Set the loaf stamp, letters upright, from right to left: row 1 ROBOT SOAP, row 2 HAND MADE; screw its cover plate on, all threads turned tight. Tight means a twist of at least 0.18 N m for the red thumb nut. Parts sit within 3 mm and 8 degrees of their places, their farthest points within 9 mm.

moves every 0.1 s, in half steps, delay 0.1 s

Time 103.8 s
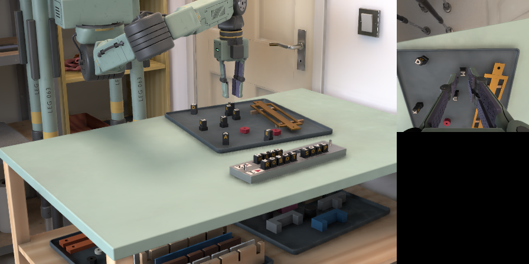C518 R522616701500600500592500540023e472564626

hold
R500500500
R500502500
R500518500
R500532500
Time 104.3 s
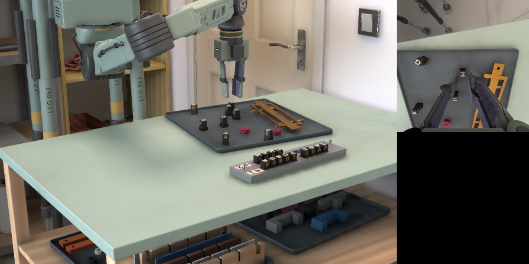C518 R522616701500600500592500540023e472565626

R500532500
R500524500500500500486
R500514500
hold
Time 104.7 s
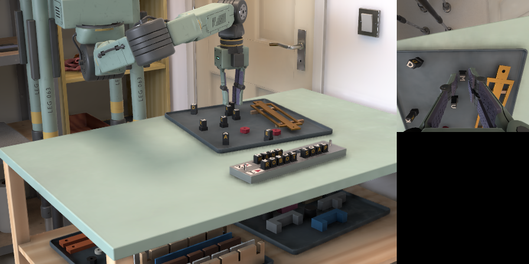C518 R522622701500600500592500540022e473567625

R500502498
hold
R500502500500500500496
R500502500500500500496
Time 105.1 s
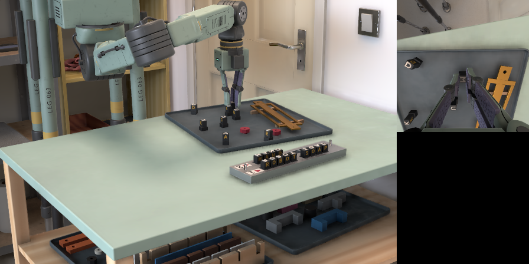C518 R522623701500600500592500540012e472568625

R500498500
R500486500
R500468500
R501448496
